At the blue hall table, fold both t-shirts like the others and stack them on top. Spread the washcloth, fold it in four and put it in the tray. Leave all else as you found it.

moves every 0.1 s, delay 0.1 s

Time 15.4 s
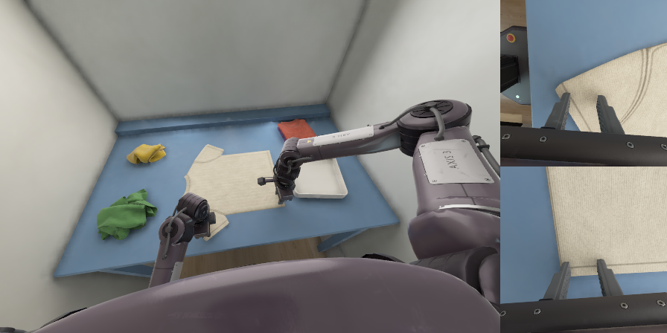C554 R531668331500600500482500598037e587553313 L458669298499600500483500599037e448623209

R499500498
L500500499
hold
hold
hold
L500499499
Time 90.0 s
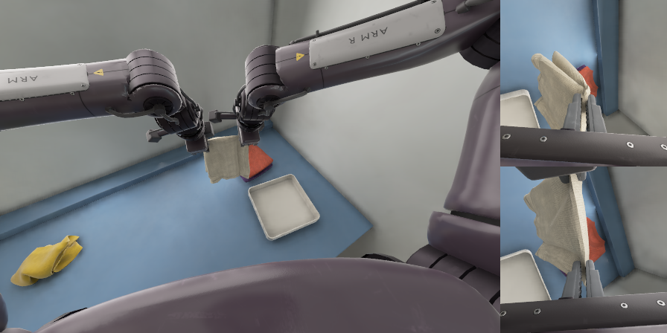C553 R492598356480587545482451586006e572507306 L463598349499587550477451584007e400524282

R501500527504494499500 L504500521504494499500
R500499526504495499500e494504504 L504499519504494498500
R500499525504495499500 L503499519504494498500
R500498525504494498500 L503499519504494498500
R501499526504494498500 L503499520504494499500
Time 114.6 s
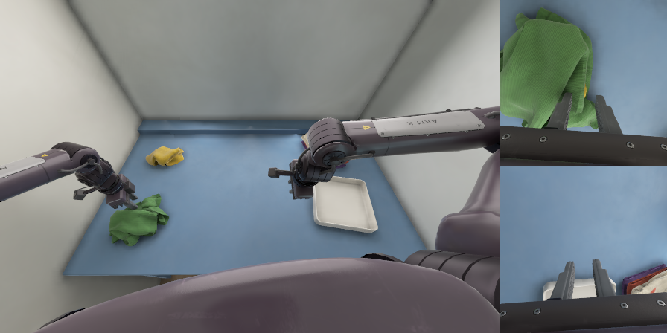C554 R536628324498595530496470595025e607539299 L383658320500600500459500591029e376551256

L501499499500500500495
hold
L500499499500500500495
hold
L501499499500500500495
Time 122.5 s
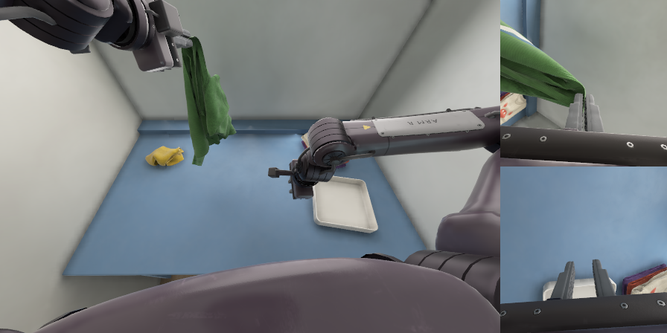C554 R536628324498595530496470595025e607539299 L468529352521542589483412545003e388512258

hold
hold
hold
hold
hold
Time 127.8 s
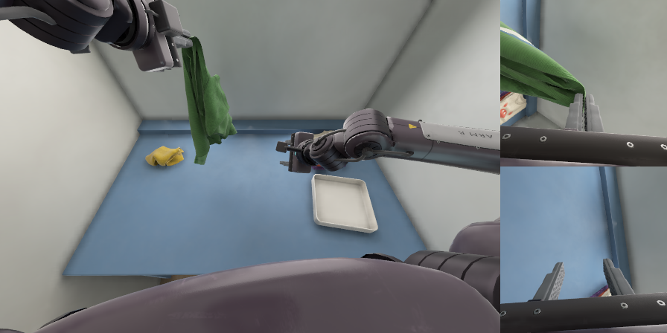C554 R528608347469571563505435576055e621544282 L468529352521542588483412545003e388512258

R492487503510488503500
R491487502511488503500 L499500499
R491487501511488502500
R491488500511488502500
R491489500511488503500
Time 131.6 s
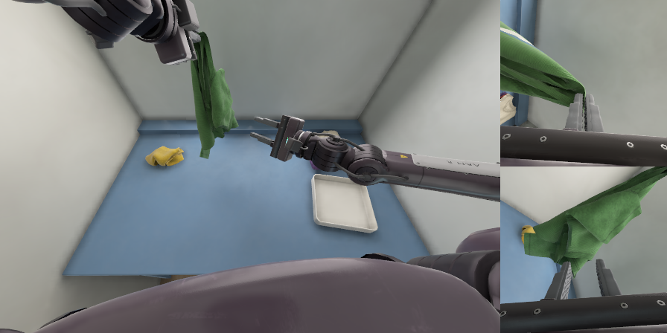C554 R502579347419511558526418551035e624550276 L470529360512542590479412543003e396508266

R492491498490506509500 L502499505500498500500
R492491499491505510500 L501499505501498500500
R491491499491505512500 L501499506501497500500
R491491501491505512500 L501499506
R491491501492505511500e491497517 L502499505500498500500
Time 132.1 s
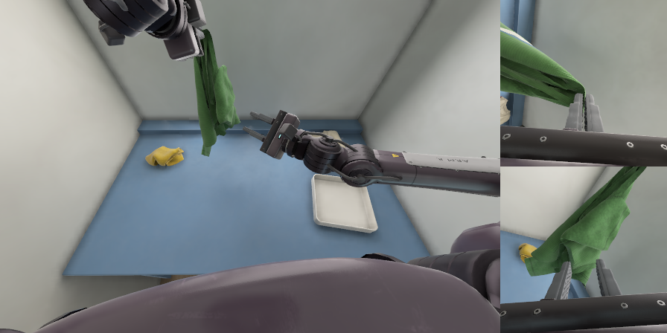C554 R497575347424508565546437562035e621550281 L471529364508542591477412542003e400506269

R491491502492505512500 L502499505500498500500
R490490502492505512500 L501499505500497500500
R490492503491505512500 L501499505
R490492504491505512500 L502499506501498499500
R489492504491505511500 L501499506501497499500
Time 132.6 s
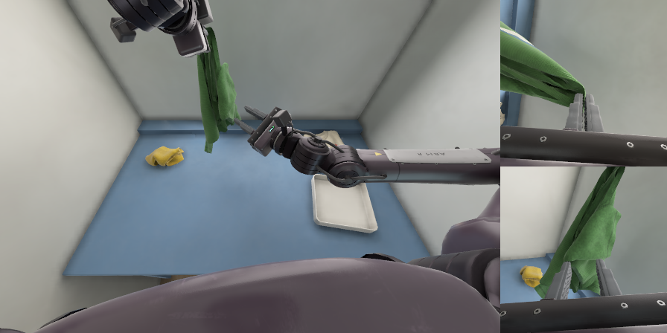C554 R492570349429503571564460566035e616550289 L472529368504542591476412542003e404505272

R489491504492506511500 L501499505500497500500
R489492505492506512500 L501499505500498500500e510496504
R488493505492505512500 L502499505500498500500
R488493505492505512500 L502498506501498500500
R490494504492505511500e484500515 L502499505501498500500
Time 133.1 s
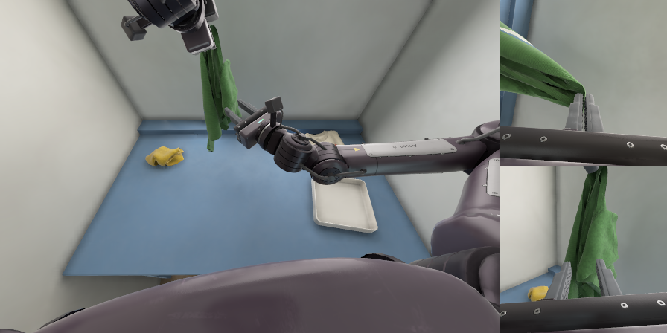C554 R487566352437500577577487563035e608552298 L474529372500542591473413540003e409504274

R494496502495503507500 L500499502
hold
hold
L500499498
hold
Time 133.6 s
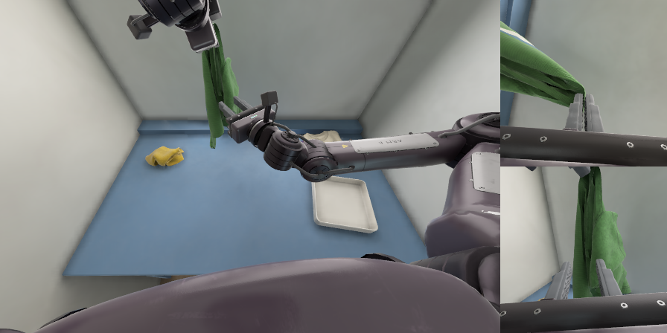C554 R484565353440500580580501560035e604552302 L474529374498541591473412539003e411503275

R499500499
hold
hold
hold
hold
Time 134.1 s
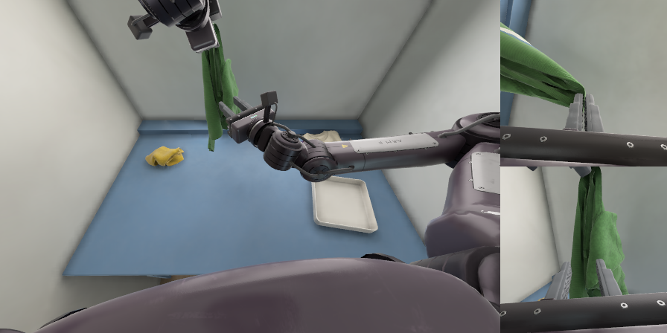C554 R484565354440500580580500560035e604552302 L474529374498541591473412539003e411503275

hold
hold
hold
hold
hold
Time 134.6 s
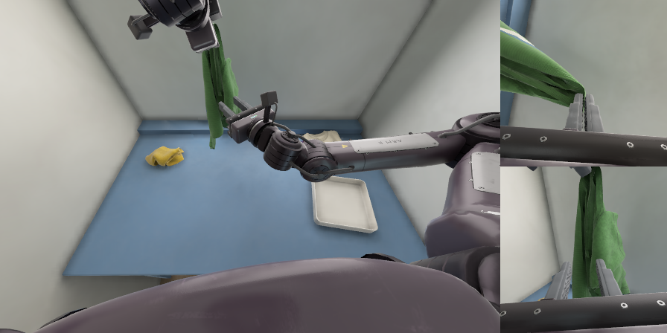C554 R484565354440500580580500560035e604552302 L474529374498541591473412539003e411503275

hold
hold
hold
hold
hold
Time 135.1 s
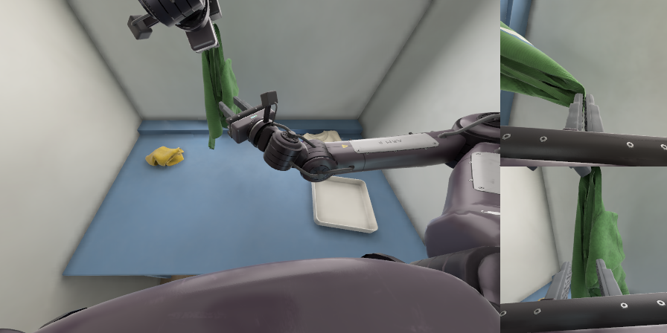C554 R484565354440500580580500560035e604552302 L474529374498541591473412539003e411503275

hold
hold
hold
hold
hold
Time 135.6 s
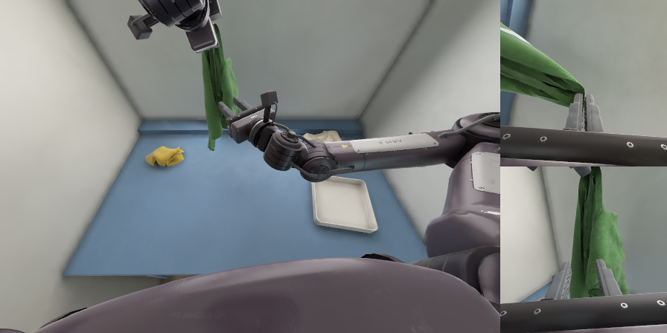C554 R484565354440500580580500560035e604552302 L474529374498541591473412539003e411503275

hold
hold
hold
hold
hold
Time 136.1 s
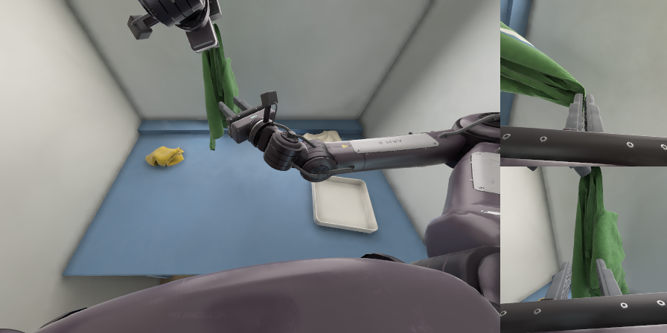C554 R484565354440500580580500560035e604552302 L474529374498541591473412539003e411503275

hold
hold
R500499500500500500496 L499499498500497500500
R500499502500501500500 L499499498500494500500
R501499503 L500498499500493500500
R501499503500501499500 L501499499500493500500e518491501
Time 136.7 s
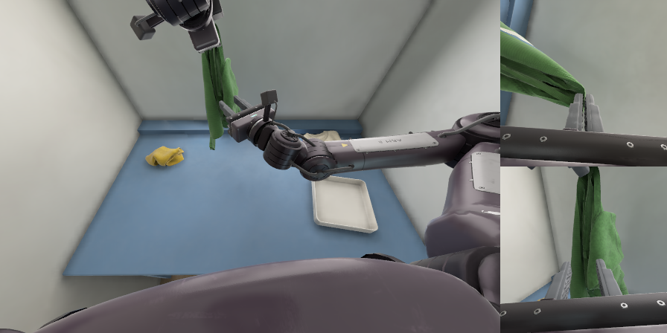C554 R484564355441500581581500559031e604552302 L474529374493542591470412538003e413503276

R501499503500501499497 L500499498500493500500
R500499502500501500500 L499499497500493501500e518491500
R500499502500501500500 L499499498500493500500e518491499
R500500502500501500500 L499499499501494500500
R500499503500501500500 L499499498500494500500e517494500
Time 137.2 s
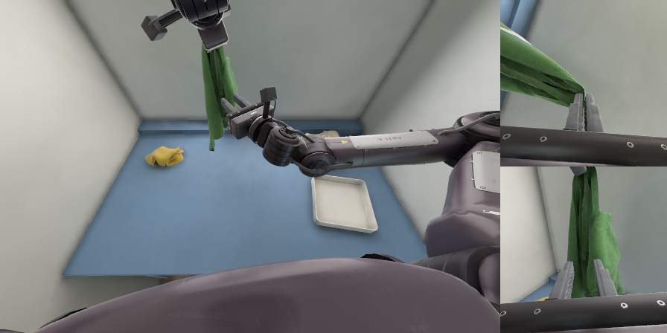C554 R485564357442500582582500558028e604552302 L474529374482542589466412534003e423497276

R500499503500501500500 L499499498500493500500
R500499503 L499499498501493500500e520494499
R500499502500501500500 L499500498500493500500
R500499502 L499498498500494500500e519495499
R500499502500501499500 L499499498500494500500
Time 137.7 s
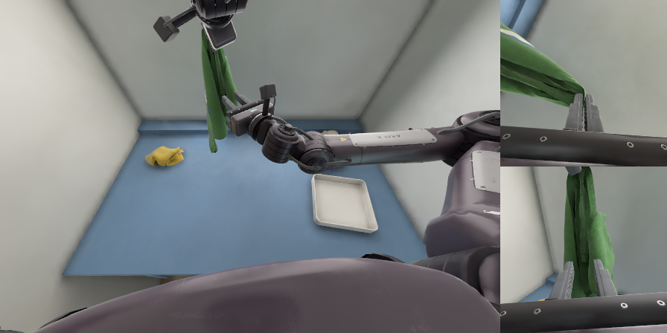C554 R485564359444500583583500556028e603552303 L474529374471542586462412530003e432494275

hold
hold
hold
hold
hold
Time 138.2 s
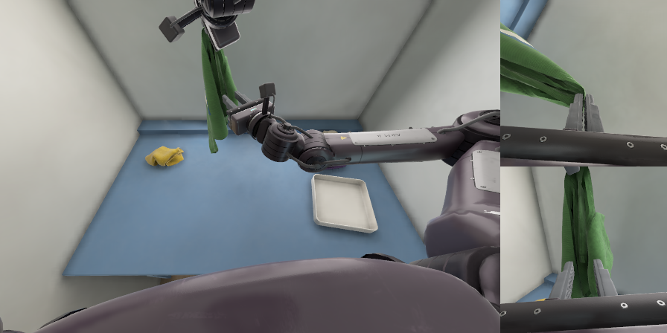C554 R485564360444501583583500556028e603552303 L474529374467542585461412528003e436493275

hold
hold
hold
hold
hold
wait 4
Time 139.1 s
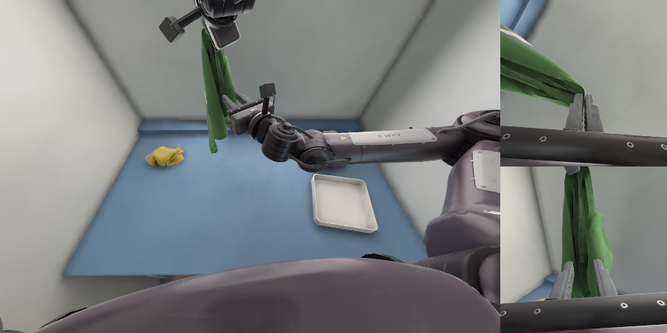C554 R485564360444501583583500556028e603552303 L474529374467542585461412528003e436493275

hold
R498500498
L498499498
hold
hold
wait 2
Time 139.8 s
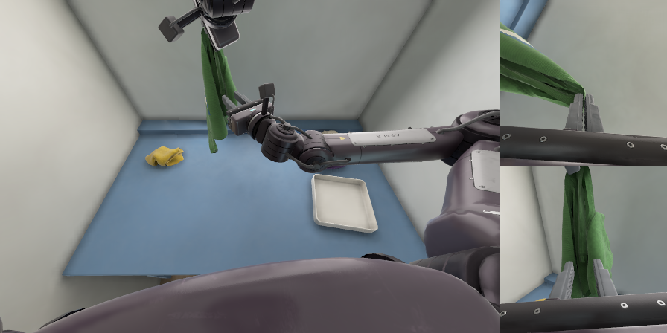C554 R485564360444501583583500556028e603552303 L474529374467542585461412528003e436493275

hold
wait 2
R496499502500500501496
R494498505
R493498506501500500500
R492499506
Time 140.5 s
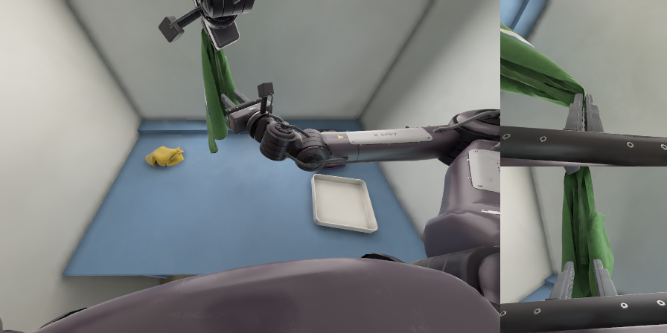C554 R484564361444500583583501556024e602552304 L474529374467542585461412528003e436493275

R493499507
R493499506
R494499506
R494499506
R493500507e492497505
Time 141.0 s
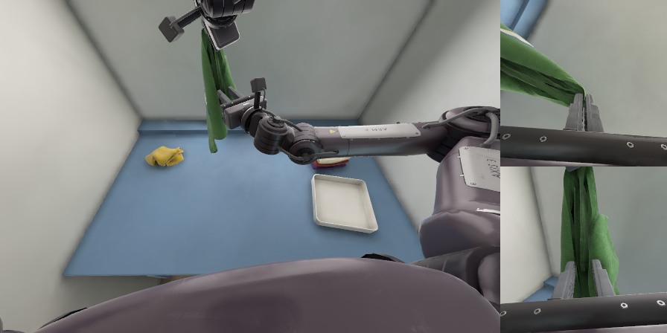C554 R480563366444500583583500556024e598552306 L474529374467542585461412528003e436493275

R493500507
R494499507
R494499506
R496499503500500500497
hold
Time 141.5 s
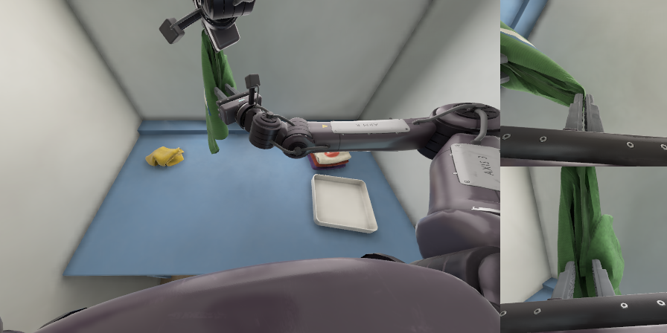C554 R477564370444500583583500556024e595552308 L474529374467542585461412528003e436493275

hold
hold
hold
hold
hold
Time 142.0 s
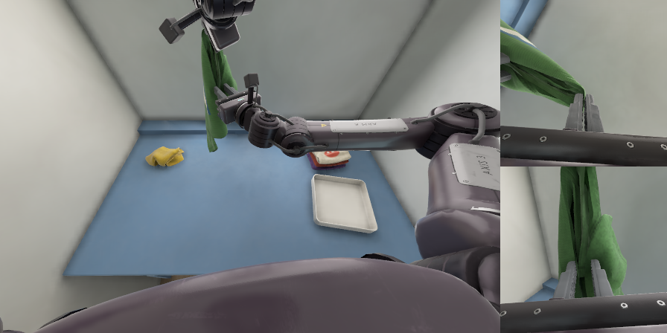C554 R477564370444500583583500556021e595552309 L474529374467542585461412528003e436493275

hold
hold
hold
hold
hold
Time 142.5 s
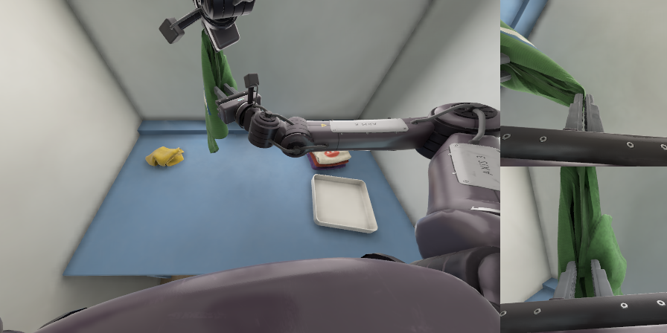C554 R477564370444500583583500556021e595552309 L474529374467542585461412528003e436493275

hold
hold
R501499496500500500540
R510499481500500500540
R519500467500500500540
R521502467499498499540e523497481
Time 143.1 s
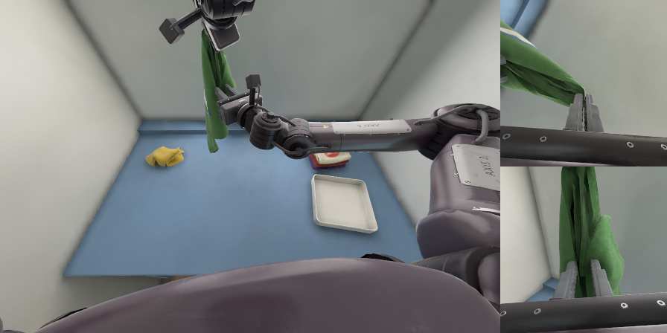C554 R479564367444500583583500556021e597552307 L474529374467542585461412528003e437493274

R520506474498497498540
R519518481496495496533
R518531485495493495500
R517541488494492495500
R515547489494492496500e515506481
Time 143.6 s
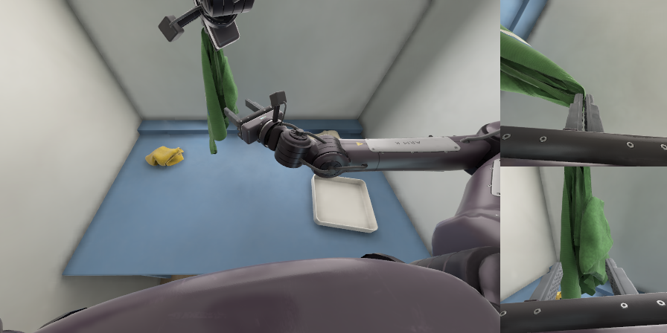C554 R490571355439508579579499562061e611552295 L474529374467542585461412528003e436493275

R511548491494493496500e509504487
R507547493494493495500
R503545494494493494500
R500544495494493493500
R499544496494493492500
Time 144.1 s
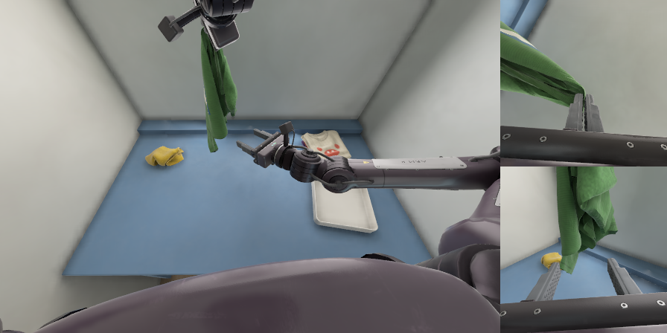C554 R496597351430522568569500572067e616556289 L474529374467542585461412528003e436493275

R499541496494494493500e493502509
R500525497496497496500
R499507498
hold
hold
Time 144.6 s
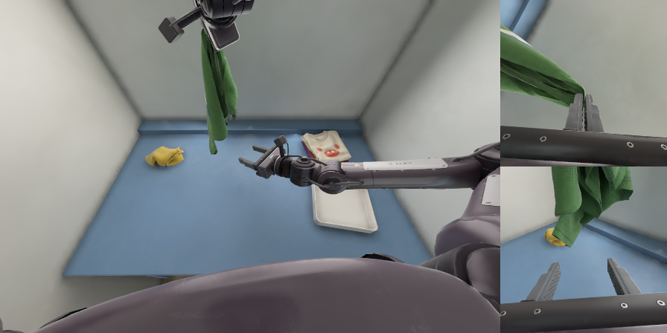C554 R496614350427534559563500577067e614557291 L474529374467542585461412528003e436493275

L499499498
hold
hold
hold
hold
hold
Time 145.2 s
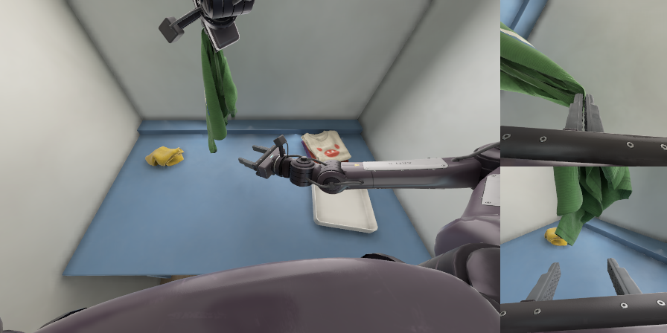C554 R496614350427534560563500577067e614557291 L474529374467542585461412528003e436493275

hold
hold
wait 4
R505501498501498502496 L497498496500503500500e494497495
R511502498503497504500 L496497494500507500500e484494489
R512502498503496504500 L495496492500509500500
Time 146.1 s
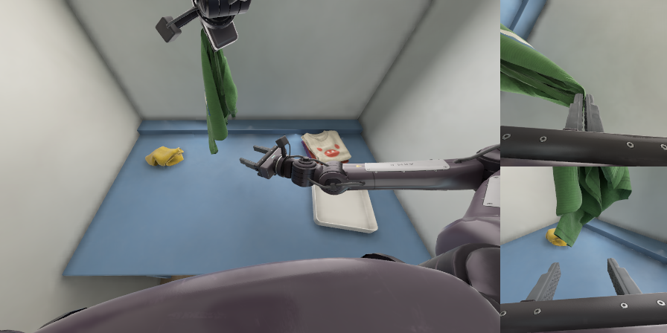C554 R498615350425532558562501579067e614557290 L473529373470542586462412529003e435492273

R511501498503496504500 L496496491500509499500
R509502498503496505500 L496497492500509499500
R508501499504496505496 L495497493500509500500
R507500499504496504500 L496497494500509500500
R506500498503497504496 L496497493501509500500
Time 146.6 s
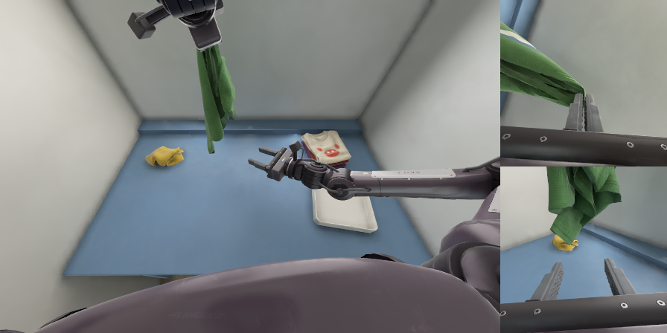C554 R504615350419521554556501583059e618559286 L472527370485542590467412536003e422491268

R505500499503497505500 L496497492501509500500
R503499498503496505496 L496496492500509500500
R502499498503496505500 L496496493500509500500
R501499499503496505496 L496497493500509500500
R501499498503496504500 L496498493500509500500
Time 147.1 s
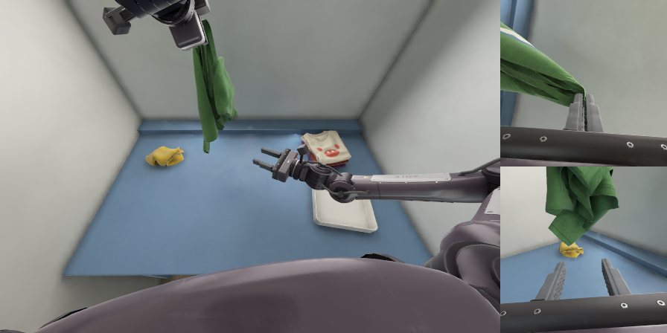C554 R506616349414511549550501587047e618560285 L470526367500542591474412540003e409495264

R500498498504497504496 L496497493500509499500e481508490
R498497499503497505500 L496496492500509499500
R497497499503496506496 L496496492500509500500
R495496500503496506500 L496497493500509500500
R494497502503496506496 L496497493500509500500
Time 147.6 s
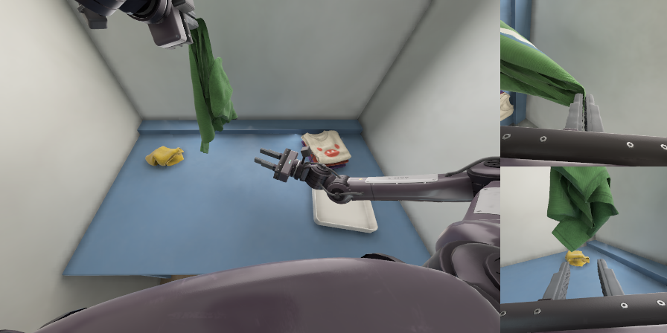C554 R506615349410500543543500590039e616563287 L469524364516542589481412544003e398499258

R492496503503496506500 L496497493500509500500
R491496503502497506500 L496497493500509500500
R489494504502497506500 L496497492500509500500
R488494505503496506500e484511514 L496496492500509500500
R487494506503496506500e482511515 L497496493500509500500
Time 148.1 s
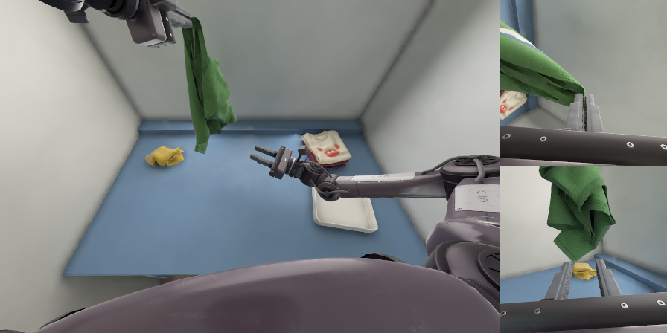C554 R501612352408488537537501593035e611568292 L467523361531542585489413547003e390505253

R486494507502497506500 L497497493500509500500
R484494507502497506500 L496497493500509500500
R483493507503497506500 L496496492500509500500
R482493507503496506500 L497496492500509500500
R483494507502496506500 L497497493501508499500
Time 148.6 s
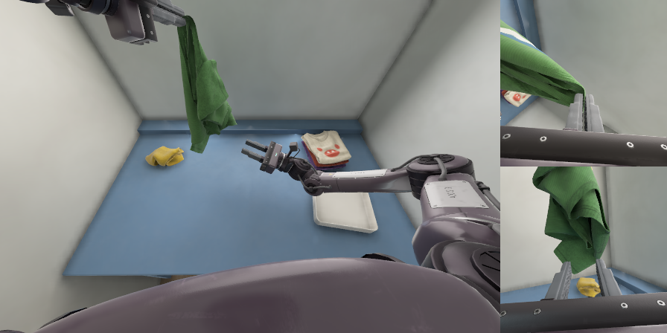C554 R493610356408475529530500595035e602575298 L465522357545542579497413548003e385511249

R489495504 L498498496501505499500
L500499498500502500500
L501499498
hold
L501499498
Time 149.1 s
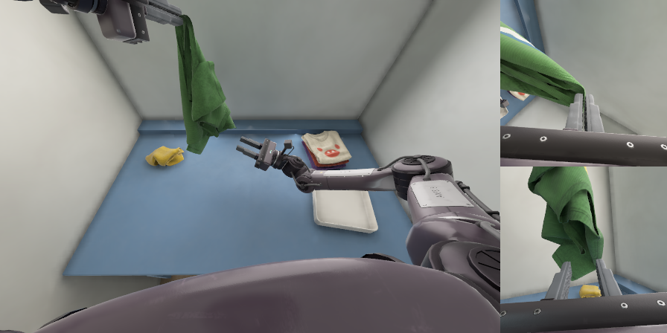C554 R489608358408471526528500596035e597579301 L465521356550542576500412548003e383513248

hold
hold
hold
hold
hold
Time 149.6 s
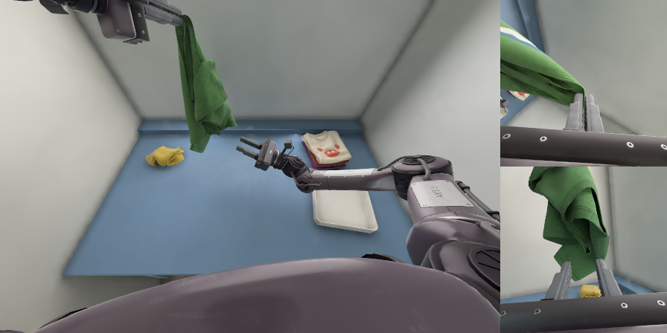C554 R489608358408471526528500596035e597579301 L465521356550542576499412548003e383513248

hold
hold
hold
hold
hold
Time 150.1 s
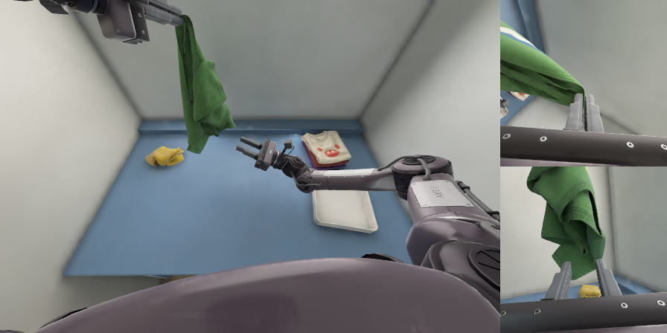C554 R489608358408471526528500596035e597579301 L465521356550542576499412548003e383513248

R501499499 L501499499
hold
R501499500 L501499498
hold
hold
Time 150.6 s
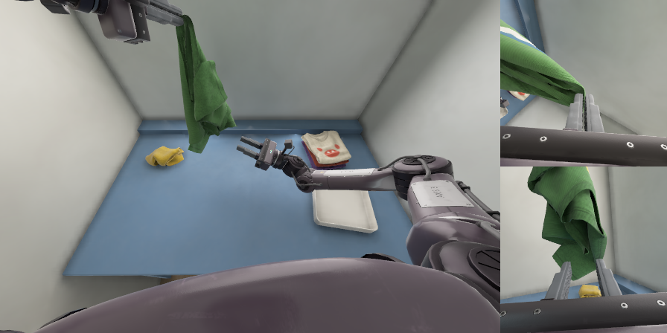C554 R489608358408471527528500596035e597579301 L465521356550542576500412548003e383513248

R500499498
hold
hold
hold
hold
hold
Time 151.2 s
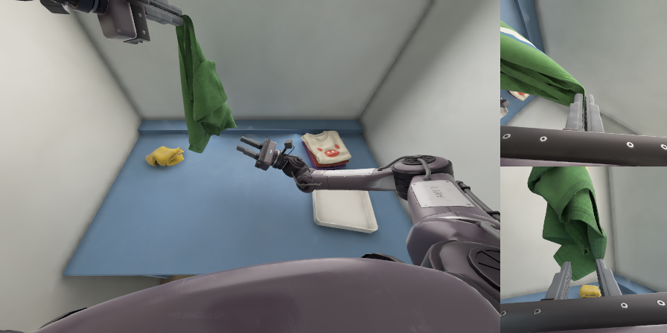C554 R489608358408471526528500596035e597579301 L465521356550542576499412548003e383513248

hold
hold
hold
hold
hold
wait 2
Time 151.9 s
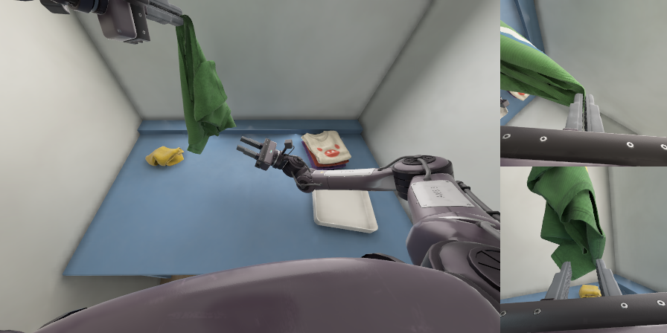C554 R489608358408471526528500596035e597579301 L465521356550542576499412548003e383513248

hold
hold
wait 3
R494498500501500500496
R487497501
R484496501
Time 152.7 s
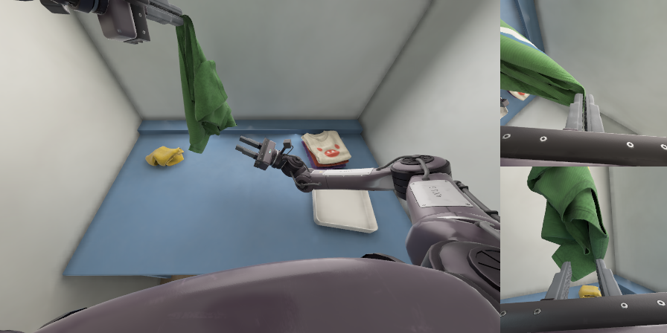C554 R487608358408471526528499596035e596579301 L465521356550542576500412548003e383513248

R485496502500500500496
R486496502e488501508
R486496502500500500495
R486495503
R487495503
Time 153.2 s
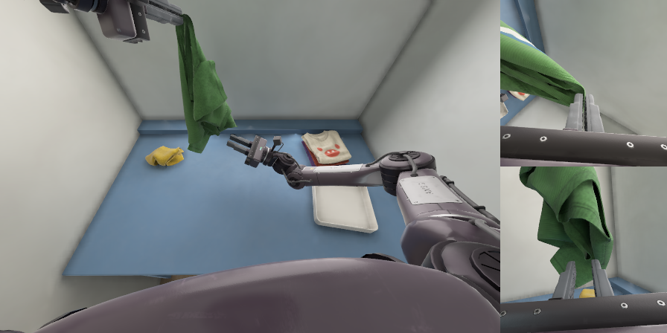C554 R479606360408471526527500596022e591579304 L465521356550542576499412548003e383513248

R487495502
R487495503
R487494504
R487494504
R487494504
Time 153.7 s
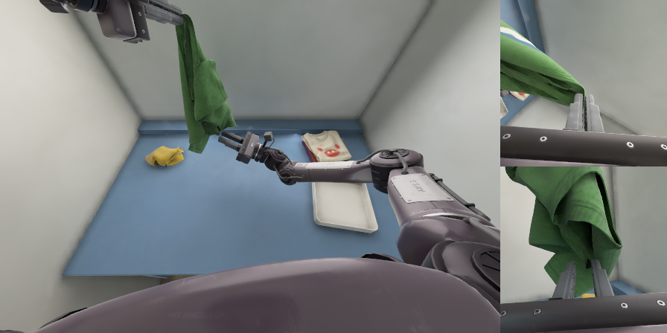C554 R472603362408471526527499596022e586580306 L465521356550542576499412548003e383513248

R488494504
R493496502
R498498500
hold
hold
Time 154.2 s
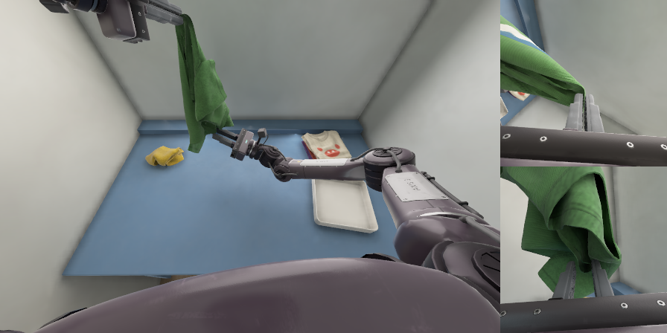C554 R467602364408471526527500596022e583580308 L465521356550542576499412548003e383513248

hold
hold
hold
hold
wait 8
R506501497500500500509
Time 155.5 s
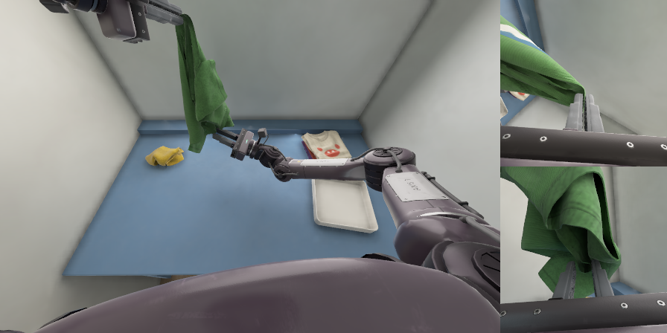C554 R467602364408471526527500596022e583580308 L465521356550542576499412548003e383513248

R511502496
R509502497
hold
R499498501
R494496503
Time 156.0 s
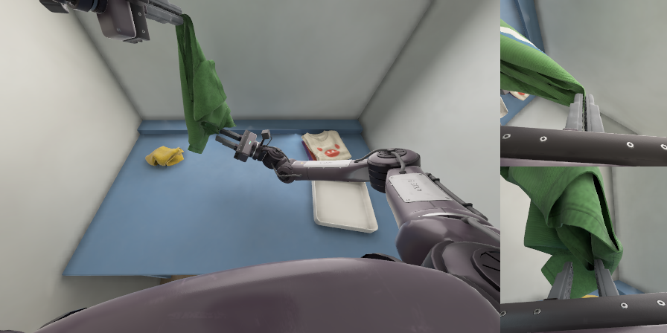C554 R470603364408471526527500596031e585580307 L465521356550542576499412548003e383513248

R492496503e490499505
R493497502
R493497502
R493496502
R492496500
